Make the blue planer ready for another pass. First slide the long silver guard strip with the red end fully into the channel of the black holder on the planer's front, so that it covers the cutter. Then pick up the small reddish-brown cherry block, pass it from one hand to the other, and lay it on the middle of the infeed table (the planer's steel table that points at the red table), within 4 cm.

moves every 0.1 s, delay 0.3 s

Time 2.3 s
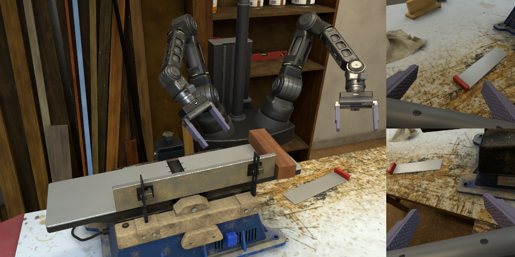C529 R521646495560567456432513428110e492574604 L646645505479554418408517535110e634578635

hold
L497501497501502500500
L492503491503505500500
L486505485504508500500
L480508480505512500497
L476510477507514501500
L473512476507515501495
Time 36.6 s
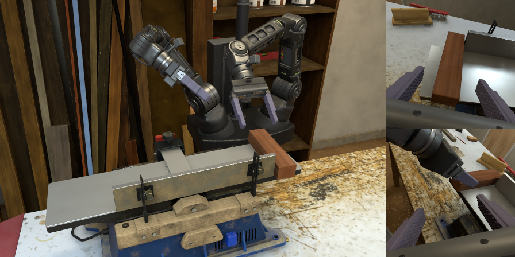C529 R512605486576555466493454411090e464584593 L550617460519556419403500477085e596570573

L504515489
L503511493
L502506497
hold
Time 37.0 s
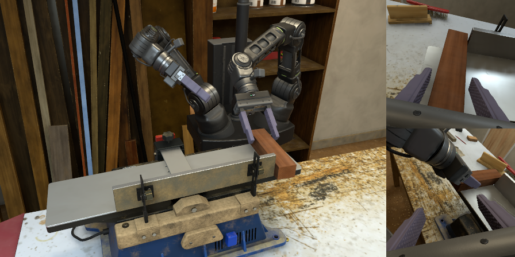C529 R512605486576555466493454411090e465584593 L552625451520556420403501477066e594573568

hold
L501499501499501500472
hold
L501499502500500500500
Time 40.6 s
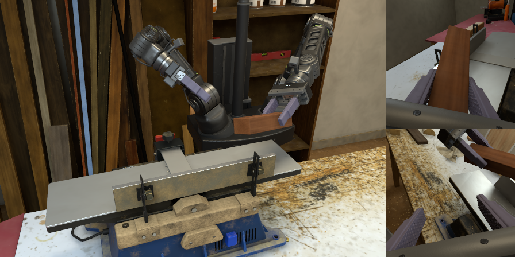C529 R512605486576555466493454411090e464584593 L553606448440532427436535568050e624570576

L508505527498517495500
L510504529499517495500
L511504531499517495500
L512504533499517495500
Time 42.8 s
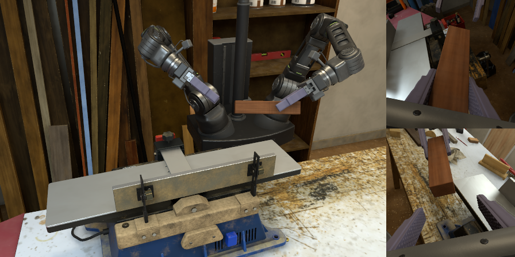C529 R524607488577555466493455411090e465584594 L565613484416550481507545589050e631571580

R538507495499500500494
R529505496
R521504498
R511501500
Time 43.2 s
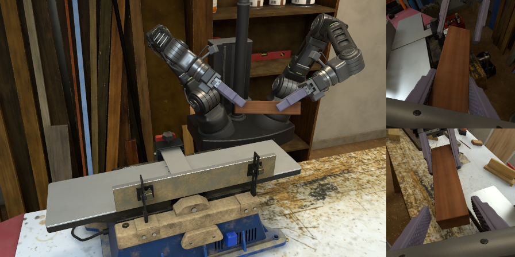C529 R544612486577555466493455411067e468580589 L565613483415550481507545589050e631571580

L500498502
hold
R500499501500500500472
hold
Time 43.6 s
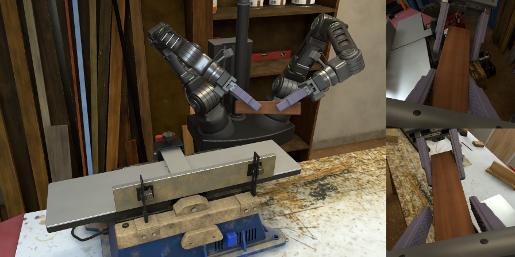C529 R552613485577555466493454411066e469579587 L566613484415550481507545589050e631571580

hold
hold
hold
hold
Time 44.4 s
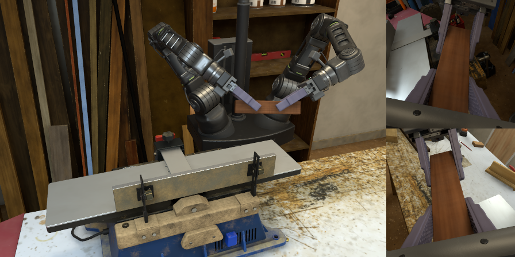C529 R551613485577554466493455411050e469579587 L565613484415550481507545589050e631571580

hold
hold
R499499502
hold
hold
hold
L501499501500499500524
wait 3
R500498501500500499500 L500500501
hold
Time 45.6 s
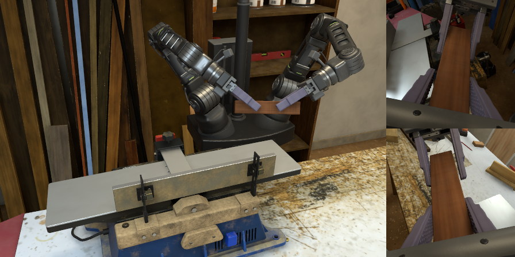C529 R551613485576555466493455411050e469579587 L565613484416550481507545589064e631571581

L504499501500499500504
L512497502501496500500
L522496502502492500506
L530497501502489500500
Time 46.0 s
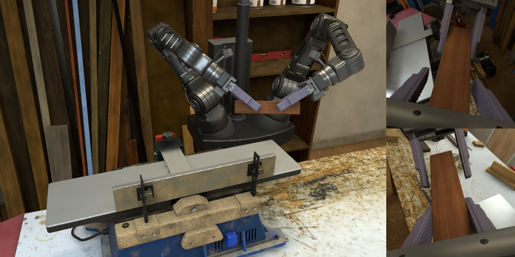C529 R551613485577555466493455411050e469579587 L566613483416550480506545589078e632571581

R497499496500502499500 L537500502503486500500
R491499486500505498500 L542503505503485499500
R485497474500508497500 L543505508504485499500
R479495464500512495500 L543508511504485500500
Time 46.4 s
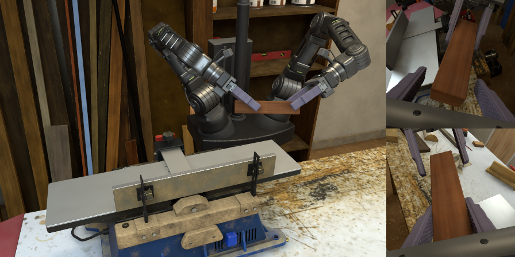C529 R551613484577554465492455411050e469579587 L579612483420551468491542590084e633570589

R476493457500515494500 L541509512504486500500
R475489454499516493500e503497487 L537509512503487499500
R475486453498516492500 L530508510503489499500
R476484454497517491500 L522505508502492500500
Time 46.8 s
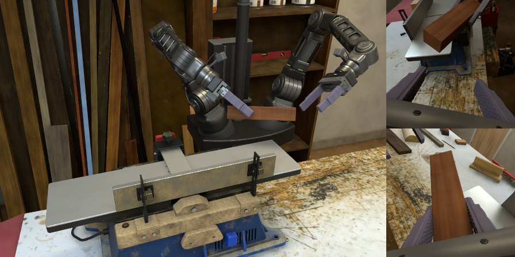C529 R542612469573550453474457414050e471577583 L598615487429553454470537588084e634569602

R477484455497517491500 L513503505501496500500
R478484457498517491500 L506501503
R477484459498517491500
R477485461497517492500
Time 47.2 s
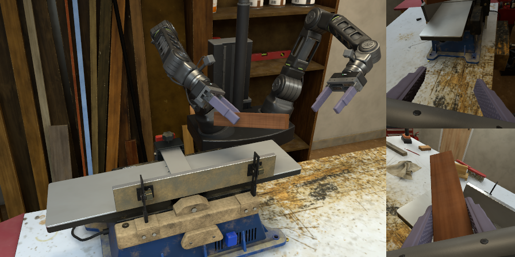C529 R531606448564539434448459425050e473575576 L608618490435555447459534585084e634570608

R477486464497517492500
R476487466498517492500
R476488468498517492500
R475490470498517493500
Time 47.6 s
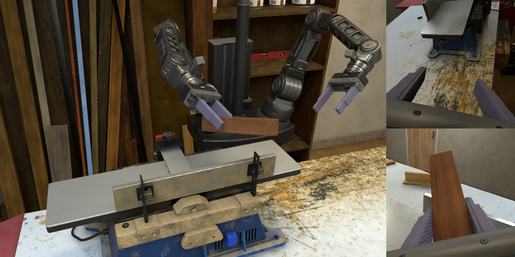C529 R520600430549530418426465442050e477573569 L609618490436555447459534585084e634570608

R474491473498517493500
R472492476498517494500
R471493480499517494500
R470494482500518494500
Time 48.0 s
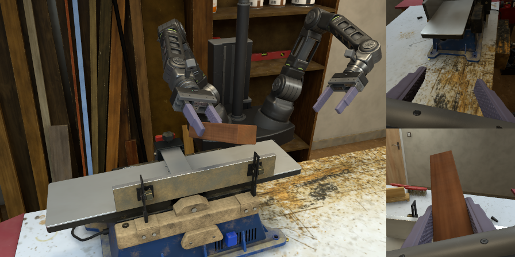C529 R508597416529524407410473465050e482571563 L609618490436555447459534585084e634570608

R471493485499517495500
R475495490500515496500
R476495494501514496500
R474496495501514496500
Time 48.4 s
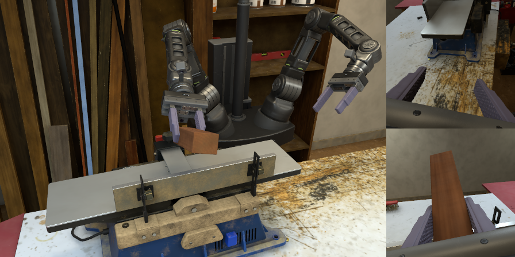C529 R495595407506522403402481490050e487570557 L609618490436555447459534585084e634570608

R471497495501516495500
R469498497501517495500
R470499500501517495500
R471500502502518495500
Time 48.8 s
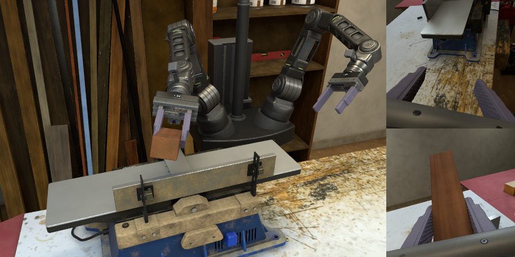C529 R483595404485524404402488513050e491570553 L608618490436555447460534585084e634570608

R473502504503517494500
R475505506503517494500
R476506508503517495500
R479509510503516494500
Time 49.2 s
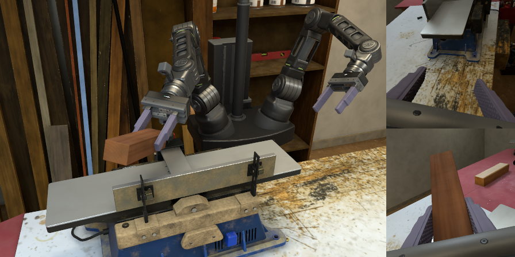C529 R470596404462530412408495538050e495571548 L609618490436555447459534585084e634570608

R481512511504516494500
R484515511505516494500
R488518511506516494500
R491522511506516494500
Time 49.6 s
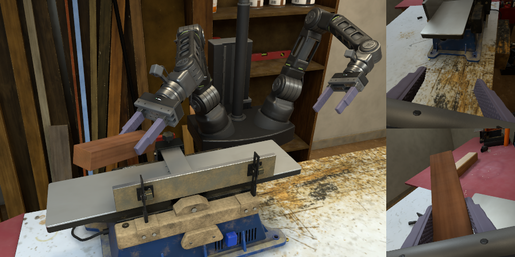C529 R460601408444540427420500561050e500572543 L608618490436555447460534585084e634570608

R493525510506515493500
R495529509505515493500
R496531507505515494500
R498529505504511496500
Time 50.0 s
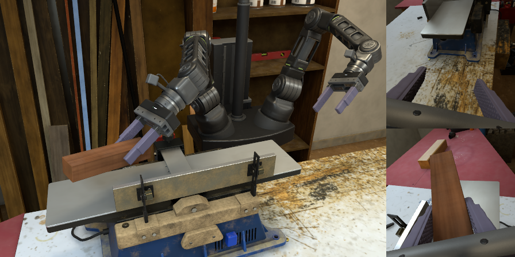C529 R456611412434553447438501578050e505576533 L609618490436555447459534585084e634570608

R499525504503507497500
R500518503501504499500
R500511501
R500504501
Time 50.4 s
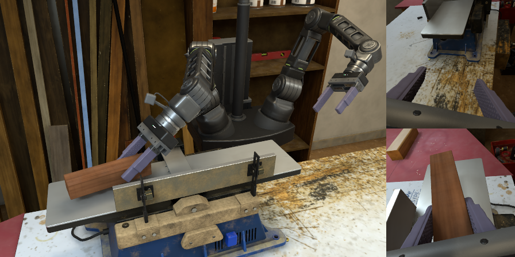C529 R454625414430561463453500588050e509582524 L609618490436555447459534585084e634570609

hold
hold
hold
R500500501500500500522
hold
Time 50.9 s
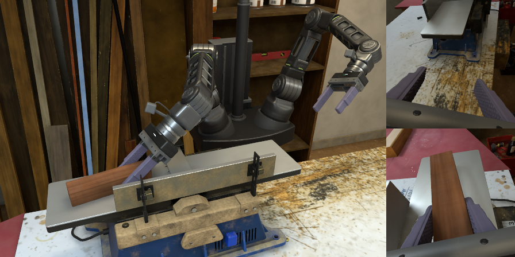C529 R454628414430561464454500589050e509583524 L609618490436555447460534585084e634570609

hold
hold
hold
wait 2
R504493503
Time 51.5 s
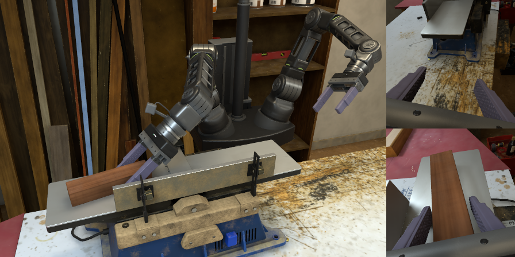C529 R454629414430561464454500589072e509583524 L609618490436555447460534585084e634570608

R508485506500500500505
R512476509500499500500
R516470513500498500509
R516469520500495500500
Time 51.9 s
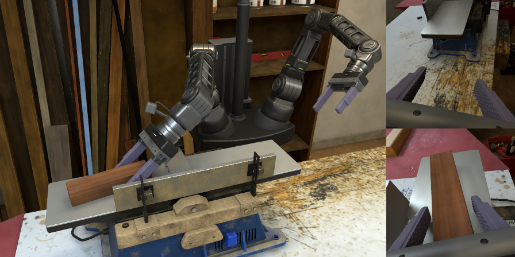C529 R456627415430561464454500589072e509582525 L608618490436555447460534585084e634570608

R513472527500491500512
R508477530500489500500
R506484529500488500500
R504490522500490500500
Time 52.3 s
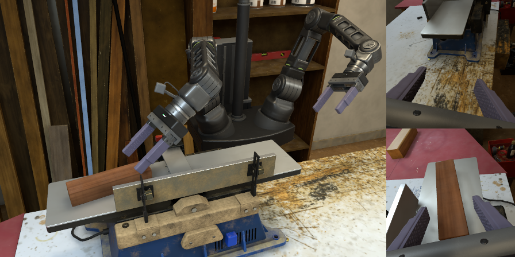C529 R462614422432561459448500586084e506574537 L609618490436555447460534585084e634570608

R503493516500493499500
R502496509
hold
hold
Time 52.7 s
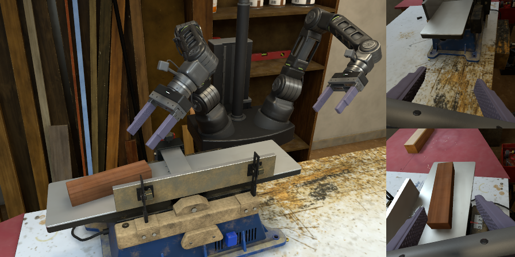C529 R465608432440561448435500576084e494570552 L608618490436555447460534585084e634570608

hold
hold
hold
hold
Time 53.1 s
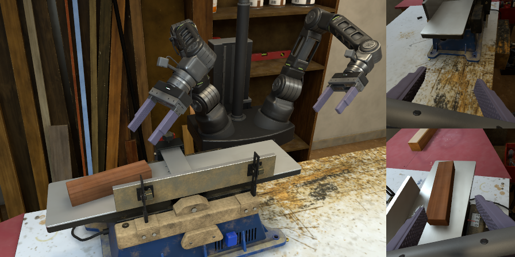C529 R466607434441561447434501575084e493570553 L609618490436555447460534585084e634570608

hold
hold
hold
hold
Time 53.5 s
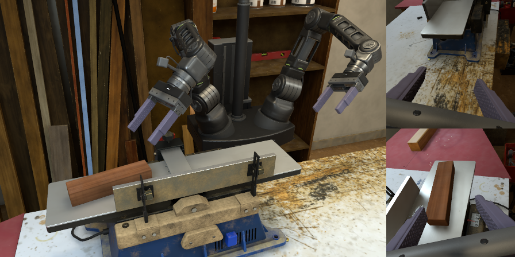C529 R466607434441561448434500575084e493570553 L609618490436555447460534585084e634570608

hold
hold
hold
hold
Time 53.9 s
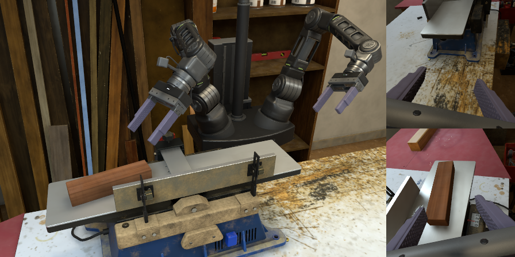C529 R466607434441561448434500575084e493570553 L609618490436555447460534585084e634570608

done
